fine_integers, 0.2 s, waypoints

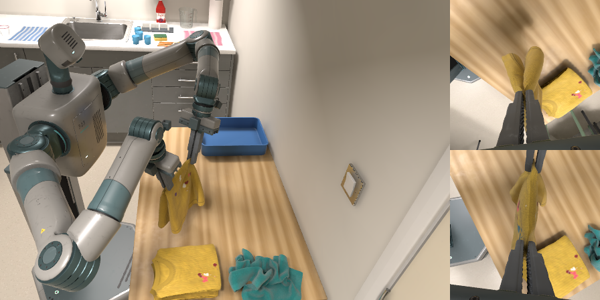R 467 -186 1069, 10 29 -95, 94 -33 0, 7. L 511 -45 1069, -10 -29 -95, 94 -33 0, 5. Base. Camera 704 -914 1798, -7 79 -61, 98 16 8
46716,-18552,106942,-23926,-16970,-3831,672,51113,-4490,106910,23990,17037,-3761,480,0,0,0

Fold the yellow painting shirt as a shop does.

46732,-22840,107038,-22802,-18361,-3592,501,49563,-8140,107021,22742,18341,-3632,288,2,2,0
